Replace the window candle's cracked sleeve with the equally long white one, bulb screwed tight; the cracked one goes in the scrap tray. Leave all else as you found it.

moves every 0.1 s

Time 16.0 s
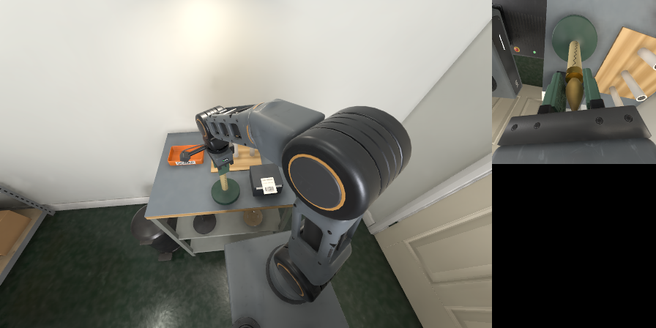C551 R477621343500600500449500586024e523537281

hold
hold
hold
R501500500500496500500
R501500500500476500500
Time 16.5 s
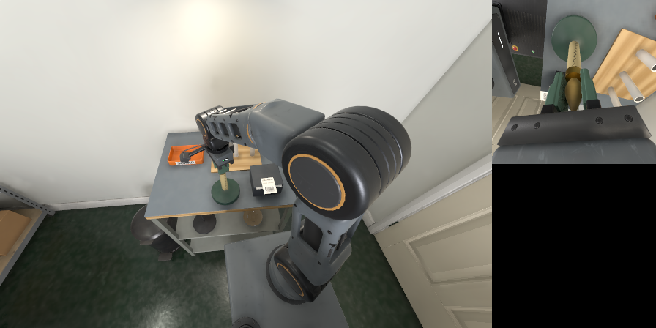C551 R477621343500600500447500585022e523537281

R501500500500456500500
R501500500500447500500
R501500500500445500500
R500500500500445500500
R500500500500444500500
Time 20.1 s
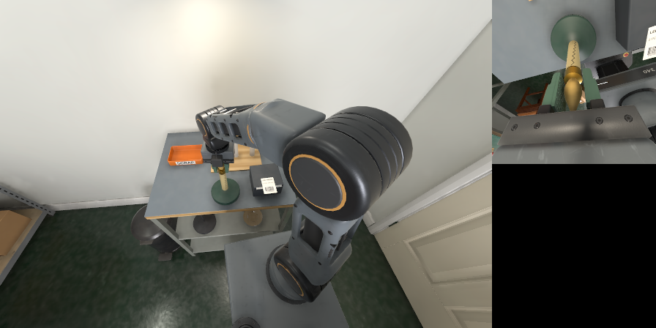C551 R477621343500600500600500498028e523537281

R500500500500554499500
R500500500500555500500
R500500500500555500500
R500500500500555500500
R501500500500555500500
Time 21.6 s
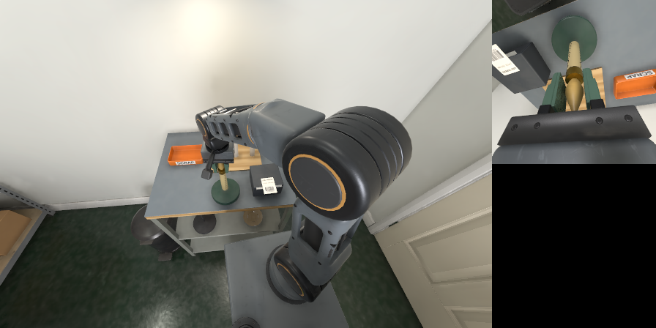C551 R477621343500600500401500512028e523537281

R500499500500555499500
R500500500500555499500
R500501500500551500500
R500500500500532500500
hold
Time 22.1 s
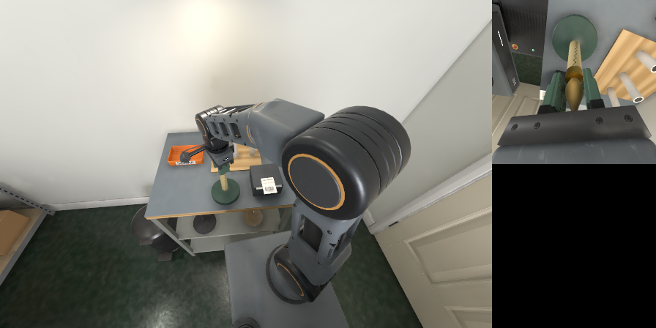C551 R477621343500600499448501585028e523537281

hold
R500500500500500500485
hold
hold
hold
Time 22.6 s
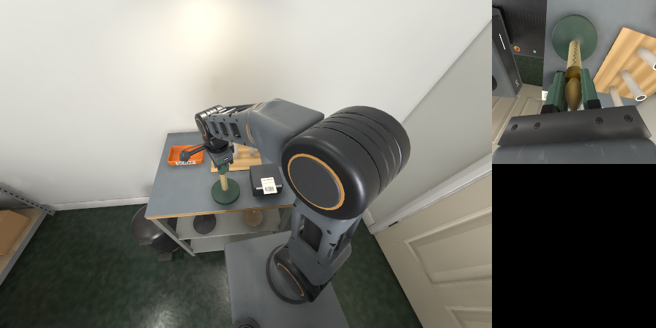C551 R477621343500600499449501586022e523537281

hold
hold
R500500500500496500500
R500500500500477500500
R500500500500456500500
R500500500500447501500
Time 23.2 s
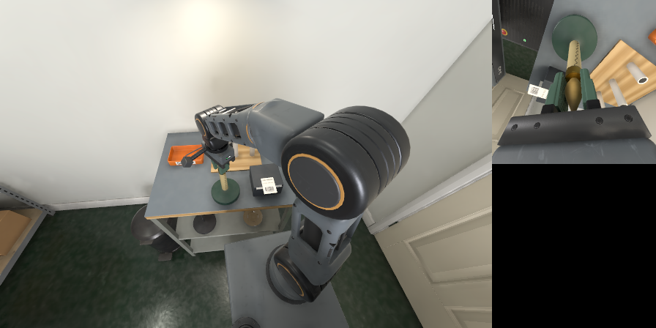C551 R477621343501600500422501563022e523537281

R500500500500446501500
R501500500500446500500
R501500500500446500500
R501500500500445500500
R500500500500445500500
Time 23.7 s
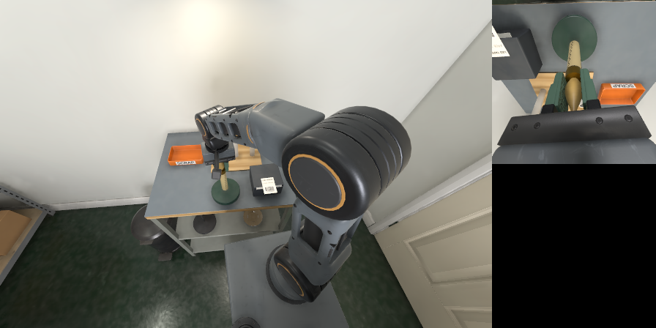C551 R477620343500600500406500465022e523537281

R500500500499444500500
R501500500499445500500
R501500500499445501500
R501500500499446501500
R501500500500445501500
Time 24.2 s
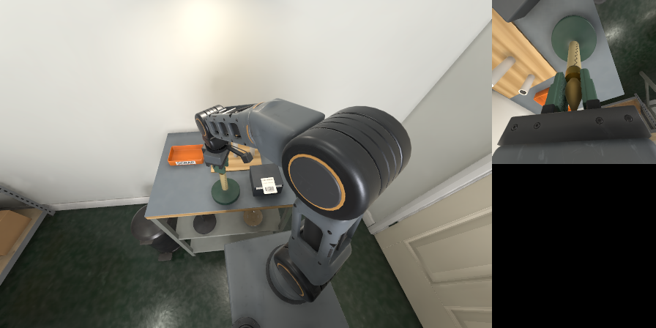C551 R477620343500600500484500401022e523537281

R501500500500446500500
R501500500499446500500
R501500500499445500500
R501500500500446500500
R501500500500445500500
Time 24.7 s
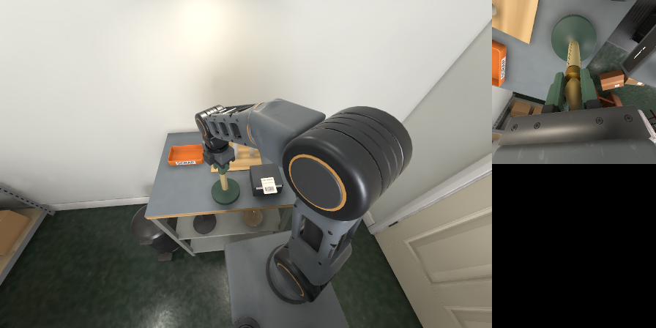C551 R477620343500600500577500436022e524537281

R501500500499445500500
R501500500499446500500
R501500500500445500500
R501500500500449500500
R501500500500469500500
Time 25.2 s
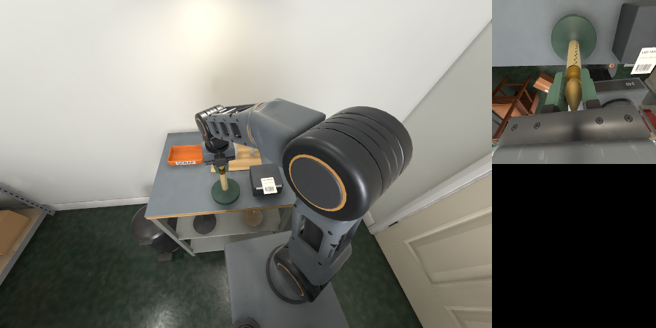C551 R477620343500600500594500533022e524537281

R501500500500490500500
hold
hold
R501500500500500500510
R501500500500500500507
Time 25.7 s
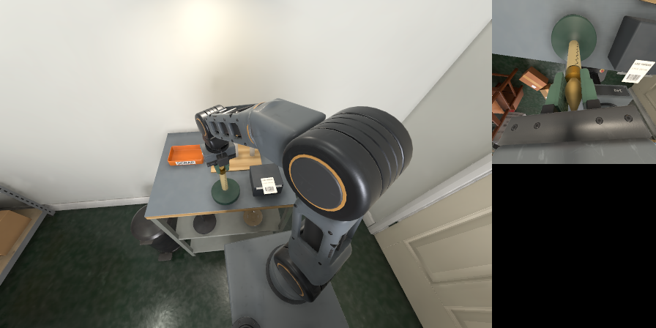C551 R477620343500600500591500542022e524537281

hold
R500500500
R499500500500504500500
R500500500500522500500
R500500500500540500500
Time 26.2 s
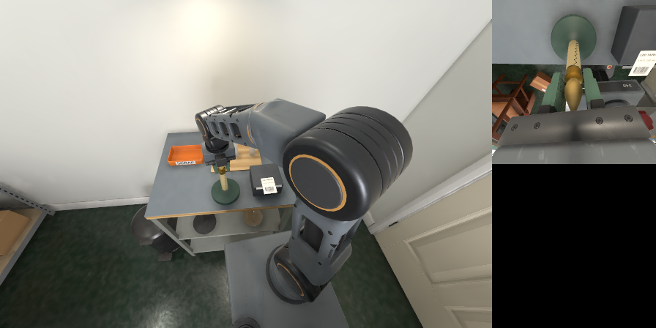C551 R477620343500600500598500520029e524537281

R500500500500548500500
R500500500500550500500
R500500500500551500500
R500500500500551499500
R500500500500551499500
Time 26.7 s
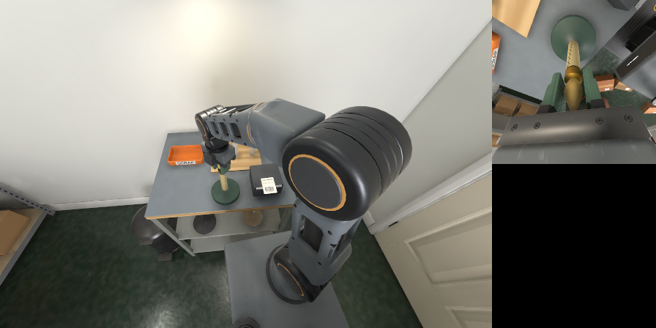C551 R477620343500600500573500431029e523537281

R500500500500550500500
R500500500500549500500
R500500500500550500500
R500500500500550500500
R500499500500551500500
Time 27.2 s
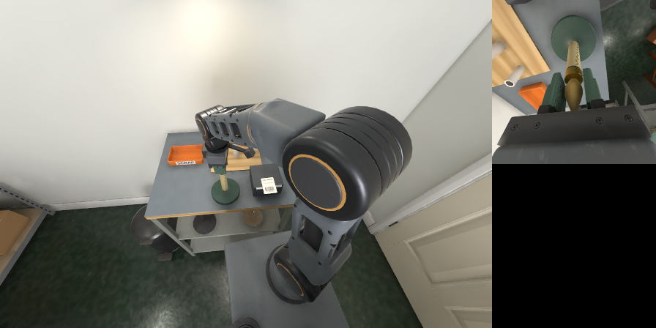C551 R477620343500600500495500400029e523537281

R500500500500550499500
R500500500500550499500
R500500500500550500500
R500500500501550500500
R500500500500551500500
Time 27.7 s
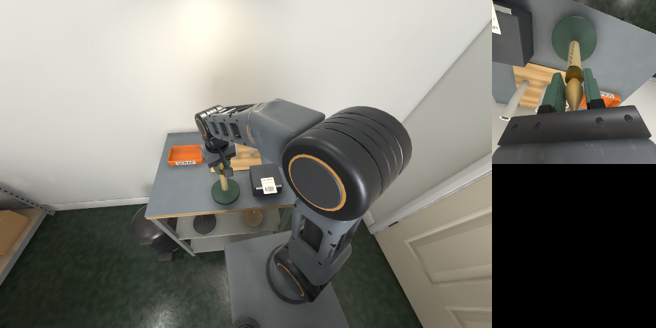C551 R477620343500600500416500446029e523537281

R500500500500550500500
R501500500500550500500
R500500500500550500500
R500500500500550500500
R500500500500547500500
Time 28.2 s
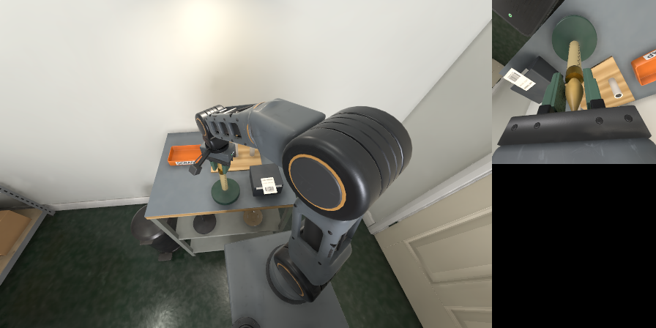C551 R477620343500600500411500546029e523537281

R500500500500529500500
R500500500500510500500
hold
R500500500500500500484
hold
hold
